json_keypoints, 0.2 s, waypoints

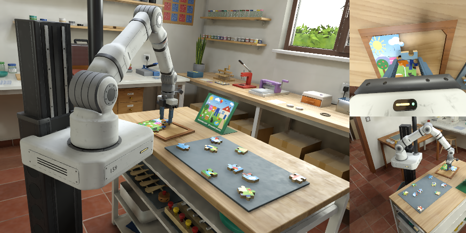R -13 593 53, 0 0 -100, 96 -29 0, 54. Base. Camera 617 -569 507, -42 85 -31, 88 47 8
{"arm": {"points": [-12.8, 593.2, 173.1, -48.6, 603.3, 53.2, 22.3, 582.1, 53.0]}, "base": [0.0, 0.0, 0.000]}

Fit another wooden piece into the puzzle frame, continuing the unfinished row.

{"arm": {"points": [-15.0, 594.6, 165.9, -46.3, 603.7, 46.1, 15.0, 585.3, 45.7]}, "base": [0.1, 0.0, 0.000]}
